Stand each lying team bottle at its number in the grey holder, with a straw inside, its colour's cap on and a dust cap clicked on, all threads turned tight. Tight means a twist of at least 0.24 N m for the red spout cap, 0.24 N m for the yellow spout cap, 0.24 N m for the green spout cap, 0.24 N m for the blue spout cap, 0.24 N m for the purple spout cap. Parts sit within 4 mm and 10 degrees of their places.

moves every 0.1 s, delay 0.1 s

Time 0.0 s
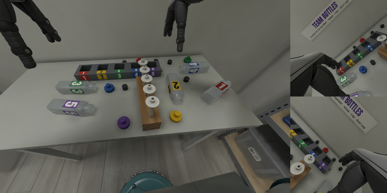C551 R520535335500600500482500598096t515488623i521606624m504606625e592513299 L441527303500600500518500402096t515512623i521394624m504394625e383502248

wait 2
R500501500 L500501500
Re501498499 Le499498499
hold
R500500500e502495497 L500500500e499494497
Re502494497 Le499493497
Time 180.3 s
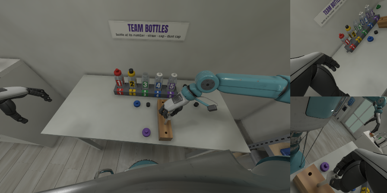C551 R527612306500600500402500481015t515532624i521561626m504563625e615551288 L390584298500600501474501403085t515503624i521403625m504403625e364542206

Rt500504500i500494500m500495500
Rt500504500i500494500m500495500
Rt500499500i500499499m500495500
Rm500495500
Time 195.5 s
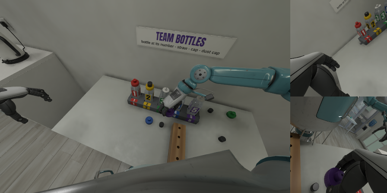C551 R532608313500600500410501456043t515513624i521572625m504571626e614547291 L390584298500600501474501403085t515503624i521403625m504403625e364542206

R546482519500491499500e511488488
R546482519500490499500
R547481520500491500500
R547482520500491500500
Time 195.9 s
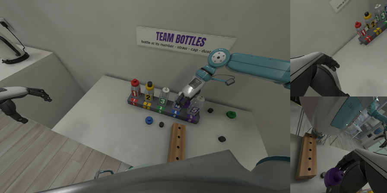C551 R552600321500600501417500444043t515513624i521572625m504571626e618543286 L390584298500600501474501403085t515503624i521403625m504403625e364542206

R546484519500491499500
R541492517499493499500
R534501514499496499500
R522511509
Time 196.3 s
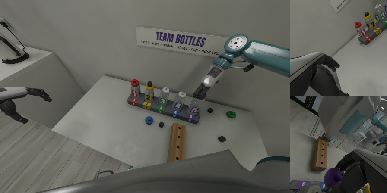C551 R570595329499600500424499435043t515513624i521572625m504571626e618543285 L390584298500600501474501403085t515503624i521403625m504403625e364542206

R510517505
R503514502
R501505501501499499500
R500501500
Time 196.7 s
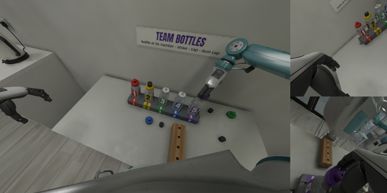C551 R575600330499600500424499435043t515513624i521572625m504571626e618544286 L390584298500600500474501403085t515503624i521403625m504403625e364542206

hold
Rt502528495i500482496m500487495
hold
R500499499
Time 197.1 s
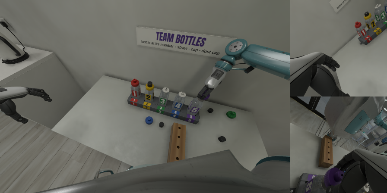C551 R575600330500600500425500434043t515513624i521571625m504571626e618544286 L390584298500600501474501403085t515503624i521403625m504403625e364542206

hold
hold
hold
R500502501499500500500
R499504502498500500500
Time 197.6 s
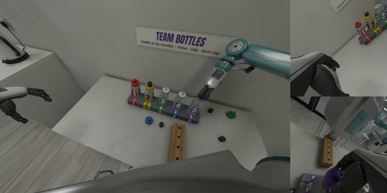C551 R575600330500600500425500434043t515512624i522571626m503570625e618544286 L390584298500600501474501403085t515503624i521403625m504403625e364542206

R499507501
R500511500
R500514500e499500501
R500514500
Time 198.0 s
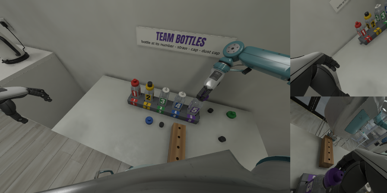C551 R575604331500600498425499434043t515512624i522571626m503570625e617545287 L390584298500600501474501403085t515503624i521403625m504403625e364541206

R500512501
R500511500500502500500
R499506500500511500500
R499502500500521500500
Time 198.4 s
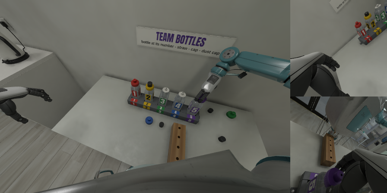C551 R574609331500600499423499436043t515512624i522571626m503570625e617546286 L390585298500600500474501403085t515503624i521403625m504403625e364542206

R500501501500532500500
R500501502500539500500
R500501501500542500500
R500501501500543500500
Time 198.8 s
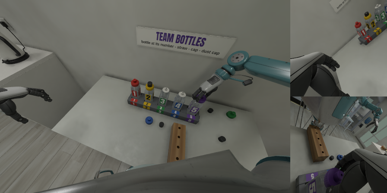C551 R574609331500600499402500480043t515512624i522570626m503570625e624545275 L390585298500600501474501403085t515503624i521403625m504403625e364542206

R500501502500543501500
R501501502500542501500
R501501501500540500500
R501501501500538500500
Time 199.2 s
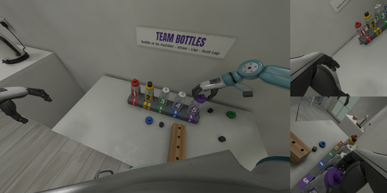C551 R574609332499600499409500541043t514512624i522570626m503570625e629542263 L390585298500600501474501403085t515503624i521403625m504403625e364542206

R501501501501535500500
R501501501500532500500
R501501500500530500500
R502502500500530500500
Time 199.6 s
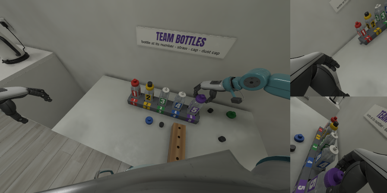C551 R574609333499600500436500577043t514512624i522570626m503570625e631541259 L390585298500600501474501403085t515503624i521403625m504403625e364542206

R502502500499533500500
R502502500499536500500
R502502501500539500500t504529494i499484495m501489496
R502502500500541500500
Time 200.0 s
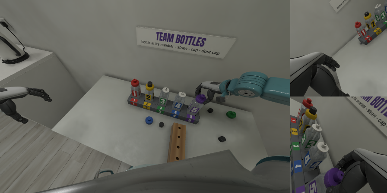C551 R575609333499600500485500599043t514512624i522570626m503570625e630542261 L390585298500600501474501403085t515503624i521403625m504403625e364542206

R502502500500543500500
R502502499499543500500e487508536
R502502499499543499500
R502502499499543499500
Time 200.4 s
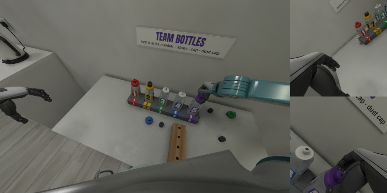C551 R576609333499600501546499589043t516512624i522571625m504570625e625545274 L390584298500600500474501403085t515503624i521403625m504403625e364542206

R502502498499543499500
R501501498499543499500
R501502498499543500500
R501502498499542500500e478507526
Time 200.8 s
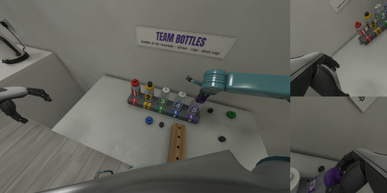C551 R576609332500600502590499544043t516512624i522571625m504570625e616549288 L390584298500600501474501403085t515503624i521403625m504403625e364542206

R500501498499537499500e481502522
R500501498499529499500e485495517
R500501499499517500500
R500501499
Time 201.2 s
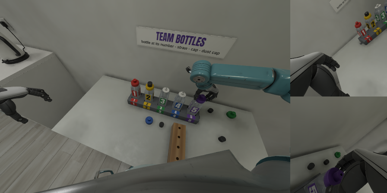C551 R577610332501600501600499500043t516512624i522571625m504570625e611549294 L390584298500600501474501403085t515503624i521403625m504403625e364542206

hold
Rt501529495
Rt500522497i499487497m500492498
R500501500499498500500t500508499i500496499m500497499
R499501500499497500500t500499500i500501500m500501500
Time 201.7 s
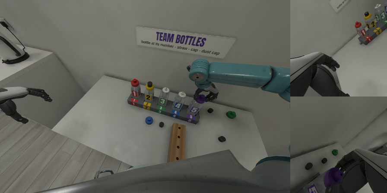C551 R577610332501600501600499495044t516512624i522571625m504570625e610549295 L390585298500600500474501403085t515503624i521403625m504403625e364542206

R498501500t500499500i500501500m500501500
R497501500499497501500t500499500i500502500m500502500
R497500501499486501500t500498500i500502500m500502500
R498500501500473501500t500496500i500507500m500507500
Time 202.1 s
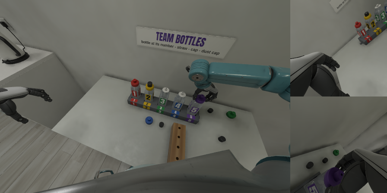C551 R576610332500600500600500506049t516509624i522574625m504572625e610549294 L390585298500600500474501403085t515503624i521403625m504403625e364542206

R499500500500460500500t499493500i500513500m500514500e519491481
R500500500500451500500t499497500i499510500m500512500
R500499500500447500500t499501500
R500499499500446500500
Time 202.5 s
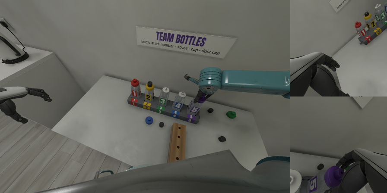C551 R575610332500600499574500567065t515505624i521585625m504585625e620545283 L390584298500600500474501403085t515503624i521403625m504403625e364542206

R499500499500446501500t500503500
R499500500500446501500
R500499500501449501500t500501500
R501499500501452501500
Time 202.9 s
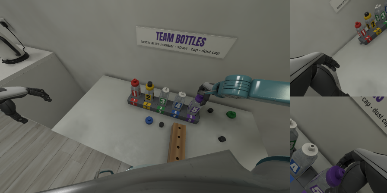C551 R575610332501600499504501600063t515507624i521585625m504586625e629542263 L390584298500600501474501403085t515503624i521403625m504403625e364542206

R501500500500457501500
R501500500500462501500
R501499501500465501500
R501499501501467500500
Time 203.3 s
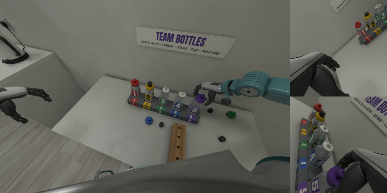C551 R575610331500600499448501585063t515507624i521585625m504586625e631541257 L390584298500600501474501403085t515503624i521403625m504403625e364542206

R501500500501467500500
R500501500500465500500
R500500500500461500500
R499500500500457500500
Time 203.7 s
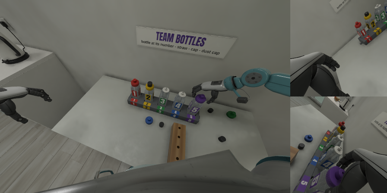C551 R575610331501600500412501548063t515507624i521585625m504586625e630542262 L390584298500600501474501403085t515503624i521403625m504403625e364542206

R499499500500458501500
R499499499500464501500e491500527
R500500499500479500500
hold
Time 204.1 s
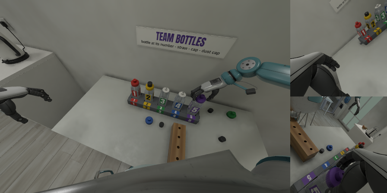C551 R575609331500600500400500501063t515507624i521585625m504586625e626542272 L390584298500600501474501403085t515503624i521403625m504403625e364542206

R500501499500499500500
hold
hold
R500500501500501499500t500503500i500497500m500497500
R501501502t500505500i500495500m500495500
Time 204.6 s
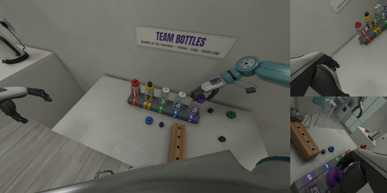C551 R575610331500600500400500500062t515508624i521585625m504585625e626543272 L390584298500600500474501403085t515503624i521403625m504403625e364542206

Rt500505500i500495500
Rt500505500i500495500m500495500
Rt500504500i500495500m500495500
Rt500504500i500495500m500495500
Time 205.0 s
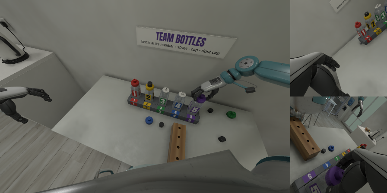C551 R575610332500600500400500500051t516513624i521579625m504580625e626543273 L390584298500600500474501403085t515503624i521403625m504403625e364542206

Rt500504500i500495500m500495500
R500500500500503500500t500499500i500501500m500495500
R500500500500514500500t500504500i500497500m500499500
R500500500500526500500t501515498i500491499m500497499
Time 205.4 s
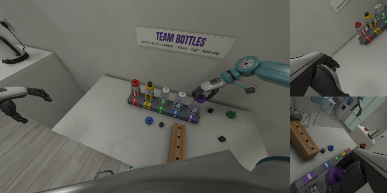C551 R575610332500600500400500509048t515513625i521577626m504575626e627542270 L390584298500600500474501403085t515503624i521403625m504403625e364542206

R500501500501537499500t502526495i500485497m500494498
R500501500501543500500t502527494i499483496m501492497
R500500500500541501500t502527494i499481496m501490498
R500500501500536501500
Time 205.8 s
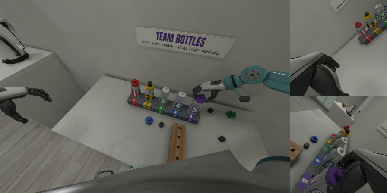C551 R575610332501600500417501556044t515516624i521576625m504575625e630542262 L390584298500600501474501403085t515503624i521403625m504403625e364542206

R499500501500534500500t503527494m500490498
R500500500500533500500
R500501500500534500500
R500501501500537500500
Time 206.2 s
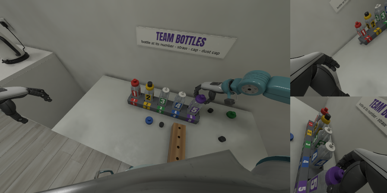C551 R575610332501600499460501592044t515516624i521575626m504575625e631541258 L390584298500600501474501403085t515503624i521403625m504403625e364542206

R500501501500542500500
R501501501501546500500
R501501501501551500500
R501501501500554500500e481507548
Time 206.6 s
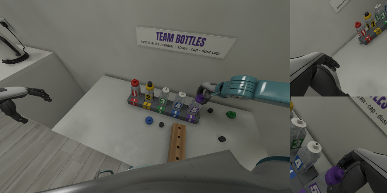C551 R575610332501600500526500597044t515516624i521575626m504575625e628543268 L390584298500600501474501403085t515503624i521403625m504403625e364542206

R501501502500554500500
R501501501500554500500
R501501500500555500500e470507544
R501501500499554499500
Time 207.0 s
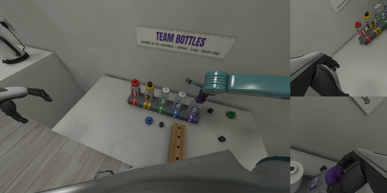C551 R575610332499600501587500549044t515516624i521575626m504574625e617547287 L390585298500600500474501403085t515503624i521403625m504403625e364542206

R501501500499547499500t504528494
R500501500499537499500
R500500500500522500500
R500500500500508500500
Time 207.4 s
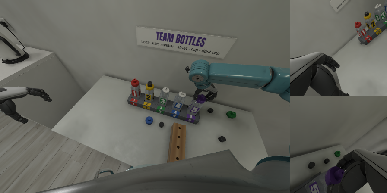C551 R576610332500600500600500497044t515516624i521575626m504574625e609549295 L390584298500600501474501403085t515503624i521403625m504403625e364542206

hold
hold
R500501500500498500500t502514498i499491498m500495499
R500500500500497500500t499500500i500499500m500499500
